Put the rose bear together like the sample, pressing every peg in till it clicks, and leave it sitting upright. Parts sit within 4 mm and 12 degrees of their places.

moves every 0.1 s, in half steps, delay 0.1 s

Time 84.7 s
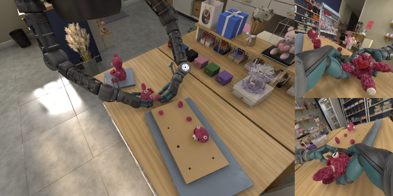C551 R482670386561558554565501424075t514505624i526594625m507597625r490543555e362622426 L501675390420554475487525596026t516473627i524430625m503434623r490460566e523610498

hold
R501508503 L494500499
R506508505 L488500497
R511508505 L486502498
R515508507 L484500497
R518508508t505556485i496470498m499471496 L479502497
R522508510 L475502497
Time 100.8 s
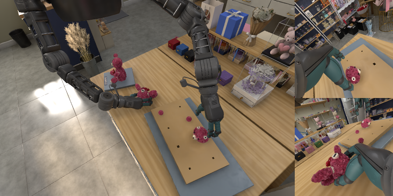C551 R479670387539558572588500452075t517501624i524590626m506592625r490543555e370617415 L543645324497600501467498594089t515505624i523402625m506402625r490460566e543589437

Rt504556487m499472495
hold
hold
L500518500501500498500
L500536500500498496500
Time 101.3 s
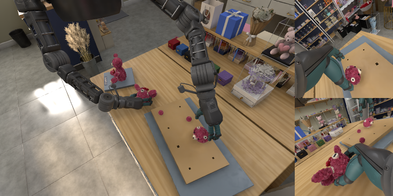C551 R479670387537558572589500454075t517501624i524589626m506592625r490543555e370616414 L544648323498600501465499594089t515505624i523402625m506401625r490460566e542590437

L497552501
L497556501
L500550500501500498500
L500538500
L500520500
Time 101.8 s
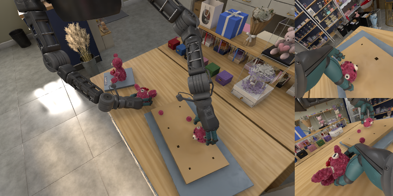C551 R478670387537558572589500454075t517501624i524590626m506592625r490543555e370617414 L543660323500600501464499593089t515505624i523402625m506402625r490460566e538594435

hold
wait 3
Lt500494500i500505500m501505500
hold
Lt500494500i500505500m500505500
Lt500495500i501505500m500505500
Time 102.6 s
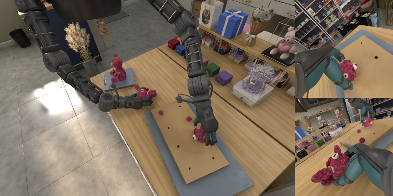C551 R478670387538558572589500454075t517501624i524589626m506592625r490543555e370617414 L544661323501600501464499593079t515500624i523406625m507406625r490460566e538594435

Lt500494500i501505500m500505500
Lt500494500i500505500m500505500
Lt500495500i500505500m500505500
Lt501500500i499500500m500505500
Lt501490500i500504500r500500499
